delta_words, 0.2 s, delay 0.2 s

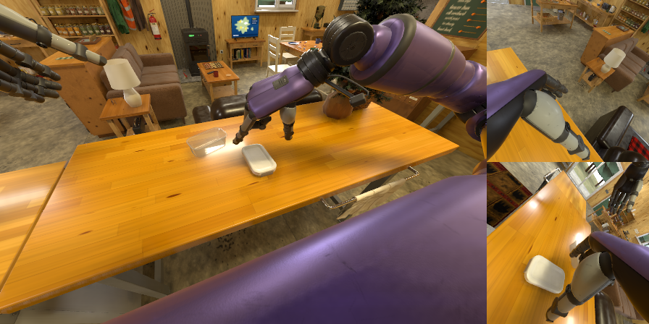R 74 363 479, -4 97 25, -99 0 -15, 120, tips 26 -19 216, 27 179 219, 11 76 130, -17 71 116, -38 68 104. L -491 154 516, 30 68 67, 95 -30 -12, 168, tips 26 19 216, 37 -182 218, 7 -183 219, -22 -184 213, -49 -181 180. Camera 470, 1 72 70, 100 -1 0

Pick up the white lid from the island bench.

R left 8 down 6 near 2 tipaway 3 ccw 7 open 1t500500500i501504499m500500500r500500500l500500500 L right 0
